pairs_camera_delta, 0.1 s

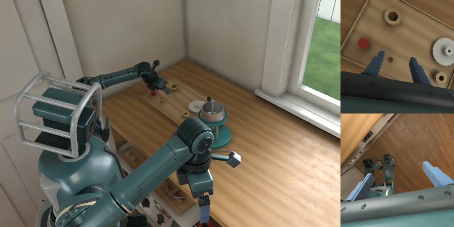R 67 207 831, 7 77 63, 21 61 -77, 110. L -39 -120 1719, 38 38 84, 79 33 -51, 57. Base. Camera 1079, -7 -77 -63

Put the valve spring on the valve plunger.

R: position x=+0 y=+0 z=+0 | L: position x=-9 y=+0 z=+14 rotation rx=-0.1 ry=-1.5 rz=-1.1 | base forward=+0 left=+0 turn_left=+0.0
